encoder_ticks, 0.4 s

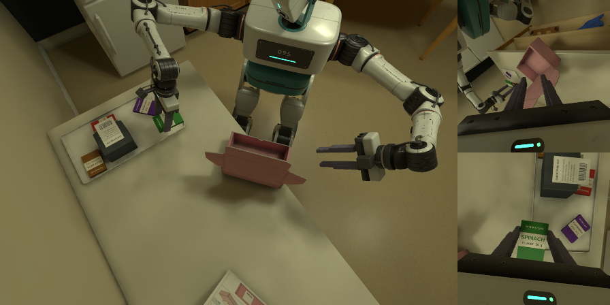R joints 129 62 -114 106 94 -94 85, 468 -375 913, 19 -19 -96, -71 -71 0, 69. L joints 102 49 -78 70 -46 97 -9, 501 200 1019, -9 -70 -71, 64 50 -58, 37. Torso joints 208. Base. Camera 885 -13 1808, -37 -9 -92, -27 96 1
3513,2753,746,3250,3116,977,3010,69,3214,2610,1165,2846,1525,3148,1950,37,208,0,0,2048

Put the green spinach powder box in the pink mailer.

3465,2581,791,3263,3165,1047,3033,65,3193,2620,1128,2784,1661,3090,2343,37,209,0,0,2048
